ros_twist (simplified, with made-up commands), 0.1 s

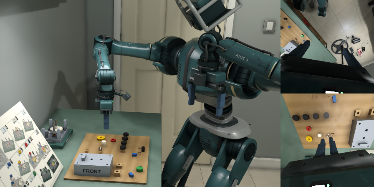R 425 -169 128, -3 -4 -100, 51 86 -5, 15. L 308 249 314, 0 0 -100, 0 100 0, 110. Base. Camera 1094 943 671, -58 -76 -30, -80 59 3

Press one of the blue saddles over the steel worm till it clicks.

right_twist: {linear: {x: -0.134, y: 0.181, z: -0.004}, angular: {x: 0.06, y: 0.03, z: 0.06}}
right_gripper: {position: 0.015}
left_twist: {linear: {x: 0.000, y: 0.000, z: 0.000}, angular: {x: 0.00, y: 0.00, z: 0.00}}
left_gripper: {position: 0.110}
cmd_vel: {linear: {x: 0.000, y: 0.000}, angular: {z: 0.00}}
